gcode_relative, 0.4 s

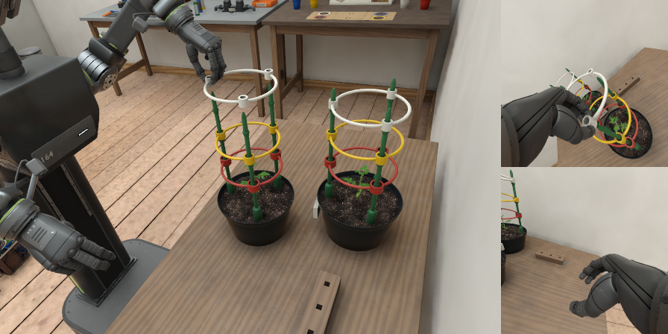R 491 -241 303, 11 39 -92, 97 -24 2, 39, tips 12 13 105, 20 65 106, 5 65 105, -8 34 55, -18 32 50. L 511 148 448, 2 0 -100, -100 2 -2, 12, tips 12 -27 104, 21 -52 105, 5 -51 105, -9 -36 47, -18 -36 43. Base. Camera 922 -429 737, -40 68 -62, 90 43 -11

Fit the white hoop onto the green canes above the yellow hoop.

T1 G91 G1 X-0.2 Y0.3 Z0.2 A0.0 B0.0 C0.0 S39.0
T2 G91 G1 X-0.1 Y1.0 Z-2.6 A0.4 B-0.3 C-1.0 S0.1
